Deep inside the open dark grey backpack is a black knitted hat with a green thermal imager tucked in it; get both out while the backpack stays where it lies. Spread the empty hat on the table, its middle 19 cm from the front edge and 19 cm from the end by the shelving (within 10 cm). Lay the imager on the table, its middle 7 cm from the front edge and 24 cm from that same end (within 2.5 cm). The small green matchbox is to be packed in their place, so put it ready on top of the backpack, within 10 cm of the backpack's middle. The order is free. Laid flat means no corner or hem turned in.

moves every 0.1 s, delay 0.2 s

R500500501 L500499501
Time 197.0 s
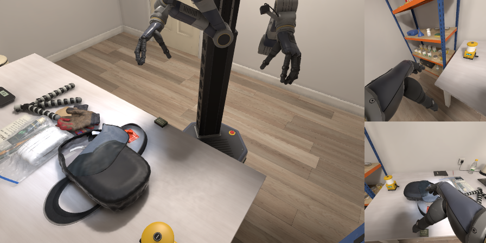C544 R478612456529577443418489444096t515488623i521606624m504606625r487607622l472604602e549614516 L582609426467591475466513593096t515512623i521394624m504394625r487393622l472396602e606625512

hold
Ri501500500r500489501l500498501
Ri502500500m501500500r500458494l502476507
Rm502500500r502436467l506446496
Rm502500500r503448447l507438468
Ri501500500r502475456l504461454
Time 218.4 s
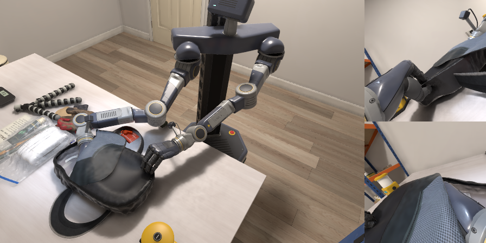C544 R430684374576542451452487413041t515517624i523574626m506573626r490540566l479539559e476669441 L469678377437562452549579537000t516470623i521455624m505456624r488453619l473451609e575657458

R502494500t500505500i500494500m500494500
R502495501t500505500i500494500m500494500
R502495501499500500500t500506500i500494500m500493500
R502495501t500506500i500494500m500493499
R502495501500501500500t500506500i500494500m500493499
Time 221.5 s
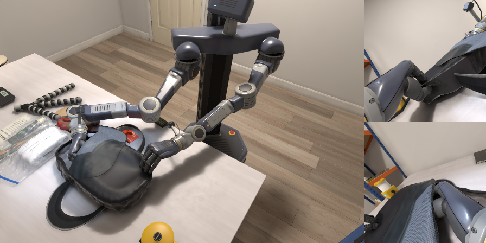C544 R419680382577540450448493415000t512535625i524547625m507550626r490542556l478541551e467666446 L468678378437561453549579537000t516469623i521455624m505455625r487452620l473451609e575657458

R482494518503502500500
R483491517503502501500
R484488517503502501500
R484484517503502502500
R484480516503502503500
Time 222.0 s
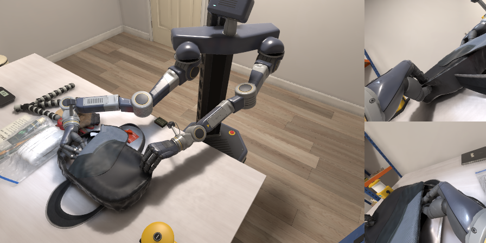C544 R409677391575543450445498416000t512535625i524547625m507550626r490543556l478542551e459663452 L468678378437561453549579537000t516469623i521455624m505455625r487452620l473451609e575657458

R485478515503503503500e489482509
R486476515502503503500
R487474515502504504500
R487473516502505504500
R488471516502506503500
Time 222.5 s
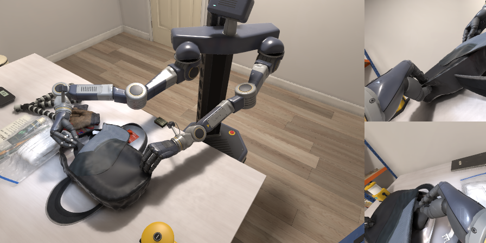C544 R400667399570549449441500419000t512536625i524547625m507550626r490543556l478542551e454654456 L468678378437561453549579537000t516469623i521455624m505454625r487451620l473451609e575657458

R488470516502507502500
R491473514502506502500
R493478511502505502500
R496486507501503502500m497478486
hold
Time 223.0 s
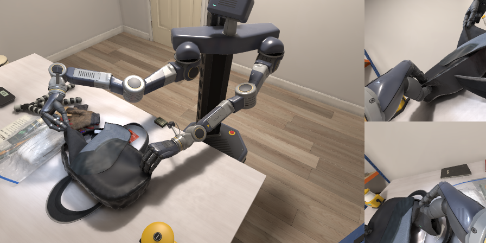C544 R393653406561555443432500426000t512536625i524547625m507550626r490543556l478542551e452648458 L468678378437561453549579537000t516469623i521455624m505454625r487451620l473451609e575657458

hold
hold
hold
R502498502
R503497502
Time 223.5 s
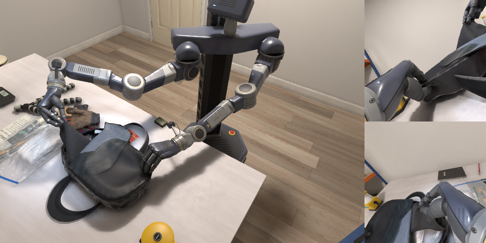C544 R392651407560556443431499428000t512536625i523547624m506550627r490543556l478542551e452647458 L468678378437562453549579537000t516469623i521455624m505454625r487451620l473451609e575657458

R503497502
hold
hold
hold
R500498502 L502501502t502472489i498514493m500506496r501500500l499498501
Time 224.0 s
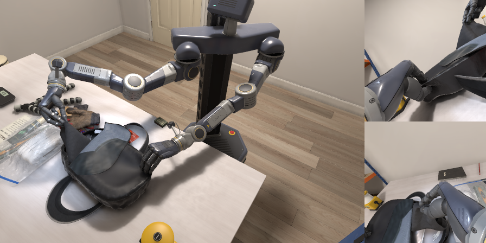C544 R393651407560556443431499428000t512536625i523547624m506550627r490543556l478542551e452647458 L468678378437562453549579537000t516469623i521455624m505454625r487451620l473451609e575657458

R500497503 L502504502t501486496i500496500m499493499r500489502l497490502
R499497504 L502506503t499506501i500477503m498479501r500482502l498479502
L502505503t499514501i500469501m498469502r500479501l501473499
R499498503 L502504503t499515501i499474499m499476499r501484499
R499497503 L502505504t500508499i499482497m500484497r501485498
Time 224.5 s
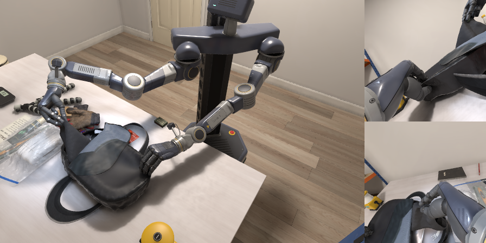C544 R392651407560556443431499428000t512536625i523547624m506550627r490543556l478542551e452647459 L469680377437562453549579537021t515476624i521440627m504439626r487437622l470437611e574659459

R499497504 L506506505t500506499i500494499m500491497r500488498l501496499
L509501508t501500500i501501500m500495498r500490499l500498500e521506488
R500498503 L511495510t500498500i501505501m500499499r499497500e526512488
R500497503 L511494513m500504501r500504501e524525493
R499497503500501500500 L506494516500502500500t500498500i500504501m500506502r500506501e513535503
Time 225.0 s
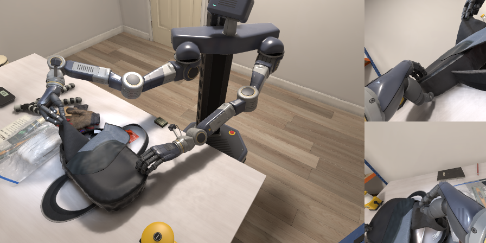C544 R391650408560556443431499427000t512536625i523547624m506550627r490543556l478542551e451646460 L471682379437561453549579537053t515486624i521420625m504416623r488417620l473421609e582663455

L504494515r500505501e503538510
L511493505499499500500i500501500e498536515
R501498502 L513493502e498527513
R501498502 L511494504i500499499m500501500e500518509
L509494506i500499500e500513507
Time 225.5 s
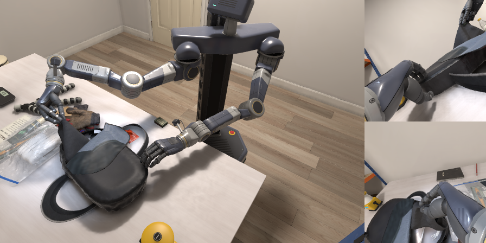C544 R391650409559556442431499428000t512536625i523547624m506550627r490543556l478542551e451646460 L475680383437562453549579537045t515484624i521424626m504422625r488422622l473420609e585681460

R500498503 L513492510
R500498503 L519489515
R500498503 L517490512
hold
hold
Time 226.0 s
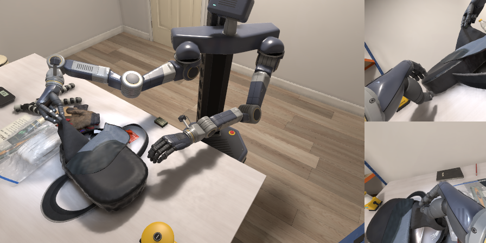C544 R390650409559556442431499428000t512536625i523547624m506550627r490543556l478542551e450646461 L482676388437561453549579537046t515484624i521423625m504423625r488423622l473420609e588692464

hold
hold
hold
L501497502
hold
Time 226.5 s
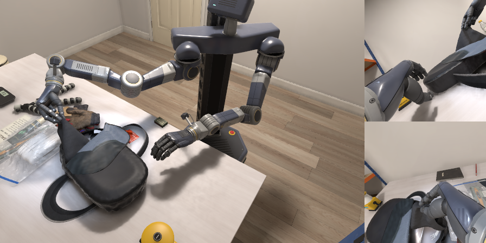C544 R390650409559556442431499428000t512536625i523547624m506550627r490543556l478542551e450646461 L483676388437562453549579537046t515484624i521423625m504423625r488423622l473420609e588691464

hold
L501499501
hold
R501497502 L501498501
R501494502e498494502 L501494501e499495500
R501488502e499488502 L501488501e499488500
R502481501e499482502 L501482502e499481500
R502475501e498478502 L501477502e499477499
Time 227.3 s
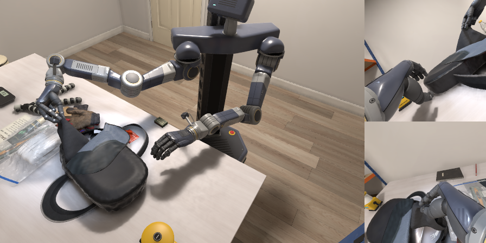C544 R390648410559556442431500428000t512536625i523547624m506550627r490543556l478542551e450643461 L483674388437561453549579537046t515484624i521423625m504423625r488423622l473420609e587689464

R502471501e498475504 L501472502e498476499
R501474502e498477504 L501474501e498477499
R501478502e498480503 L501478502e499478499
R501478501e498479502 L501479502e499478499
R501477501e499478502 L501479501e499478499
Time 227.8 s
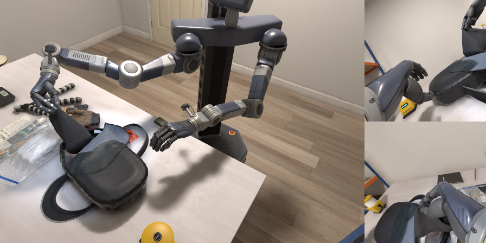C544 R390635410559556442431499428000t512536625i523546624m506550627r490543556l478542551e450631462 L483661388437561453549579537046t515484624i521423625m504423625r488423622l473420609e587677464

R502479502e499480502 L501480501e499479500
R502480502e499482502 L501481502e499480500
R502480501e499482502 L501481502e499480500
R501479501e498480502 L501480502e499479499
R501479502e498480502 L501479501e499478499
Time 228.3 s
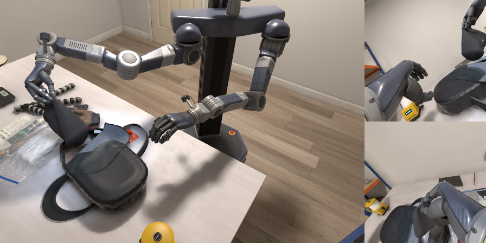C544 R390624409559556442431499428000t512536625i523546624m506550627r490543556l478542551e450620461 L483650388437561453549579537046t515484624i521423625m504423625r488423622l473420609e587667464

R501478502e498480502 L501479501e499478499
R502481502e499481501 L501481502e500479500
R502486502e499484500 L501486502e500482501
R502492501 Le500489500
L501498501
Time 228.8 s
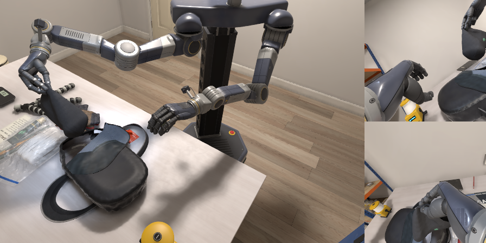C544 R390614410559556442431499428000t512536625i523546624m506550627r490543556l478542551e450610461 L482640389437561453549579537046t515484624i521423625m504423625r488423622l473420609e587656464

hold
hold
hold
hold
hold
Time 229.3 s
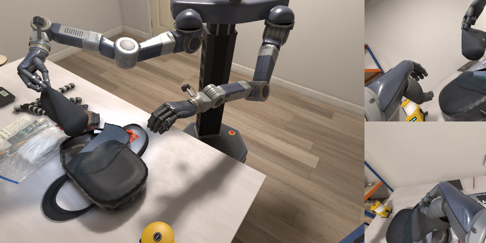C544 R390614409559556442431499428000t512536625i523546624m506550627r490543556l478542551e450609461 L482639388437562453549579537046t515484624i521423625m504423625r488423622l473420609e588655464

hold
hold
hold
R513500496500501499500 L514502500501497501500t500496500i500504500m500504500r500504500l500505500
R527502489500503500500 L528507497503494502500t500488500i500512500m500512500r500512500l500512500
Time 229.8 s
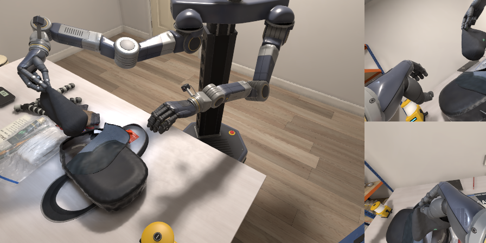C544 R390613409559556442431499428000t512536625i523546624m506550627r490543556l478542551e450609461 L483639388437561453549579537046t515484624i521423625m504423625r488423622l473420609e588655464

R541504482500504500500 L542512494505491502500i500512500m500512500r500512500l500512500
R549504479500505500500 L549513493505490502500t500489500i500513500m500512500r500512500l500512500
R550505478501506500500 L551514493506489503500t500490500i500506500m500505500r500505500l500505500
R549505479501506500500 L551514493506488503500t500495500i500506500m500505500r500505500l500505500
R548505479500505500500e552514476 L550514494506489503500m500504500r500504500l500503500
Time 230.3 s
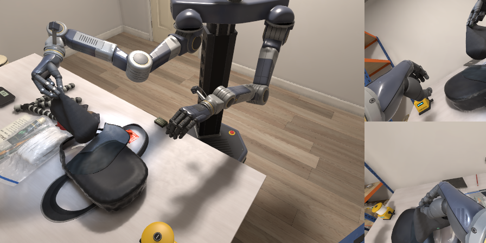C544 R408616400555556438425499434000t511536625i523546624m506550627r490543556l478542551e472619441 L502645385441563449540577549019t515471624i521437626m504437625r488436622l472435609e594669473

R548505479500505500500 L550514493506489503500t500499499i500503499m500502499l500503500
R549505479500505500500 L549514491506489503500t501489497i499507498m500503499
R549505478500506500500 L545515490505489502500t500498500i500502500m500501500
R549505478500506500500 L539516486505490502500t501492498i500504499m500503500
R549505478501505500500 L531516483505491502500t501488495i500506497m500505498
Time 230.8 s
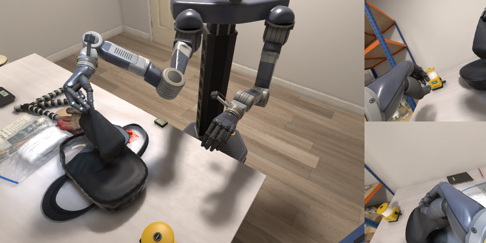C544 R435620388547557433418499442000t511536625i523546624m506551627r490543556l478542551e502628431 L529653380449566445523573565004t516462623i521445625m504442625r488441622l472439609e600677483

R549505478501505500500 L523517479504492502500t499503501i500497500m500499500
R548506479500505500500e551516511 L519517476503492502500
R548507481500504500500e550516515 L517517475503493502500
R548509483500504499500t509542478e544516518 L515517476503493502500i500498501
R547510484500503499500e538517520 L516517476504492502500
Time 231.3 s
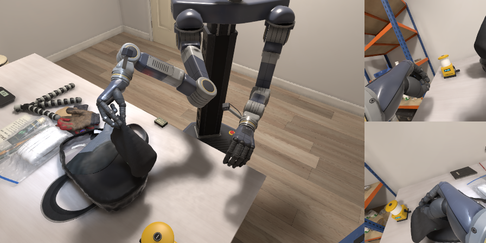C544 R461624375540557428413500451000t511536625i523546624m506551627r490543556l478542551e530638436 L544663368455568442509568573005t515462623i521443625m504442625r488441622l472439609e600676482

R546510485500502500500e535516522 L515516476503493502500
R546510486500502500500e533515524 L513514480502494502500
R546511487500502500500e529514525 L510511485502495501500
R546511487500502500500e526513525 L505505493
R546511487500502500500e523511524 L502500499500499500500
